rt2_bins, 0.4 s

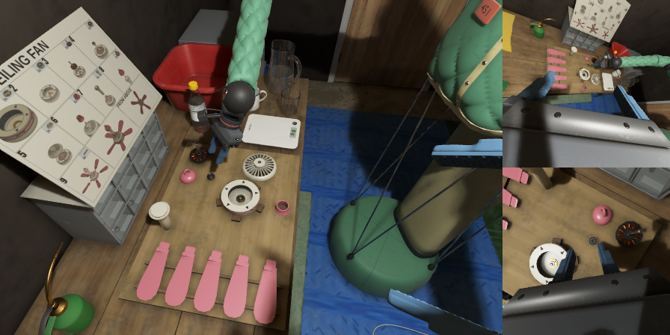R 813 -10 135, 40 16 -90, 44 -90 4, 42. L 601 504 599, 52 -61 -60, -49 -79 38, 110. Camera 745 593 792, -5 -63 -77, -100 9 -1

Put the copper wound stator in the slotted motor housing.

0 166 69 133 161 69 102 158 128 128 128 128 128 128 0
